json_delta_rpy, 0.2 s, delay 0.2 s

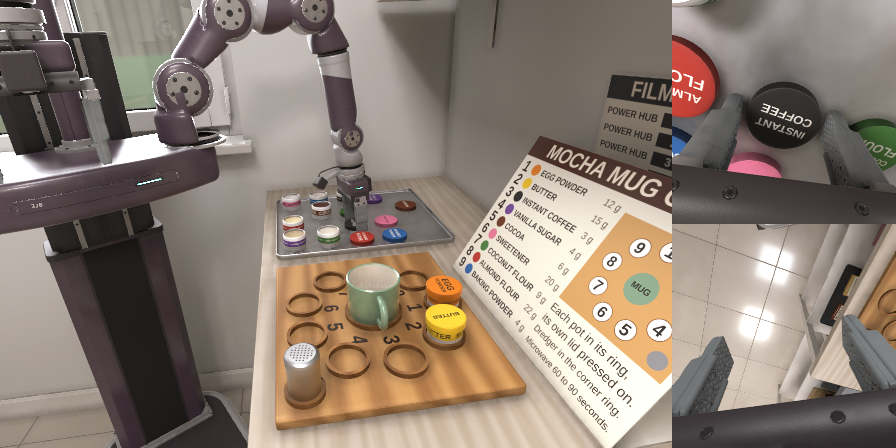R 344 -59 330, 0 0 -100, 0 100 0, 94. L 165 529 17, 2 7 -100, -95 30 0, 68. Base. Camera 893 -67 436, -74 54 -41, 61 79 -5

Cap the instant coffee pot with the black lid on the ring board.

{"left": {"rotation": {"roll": -0.2, "pitch": 0.2, "yaw": -0.1}, "grip": 0.51}}
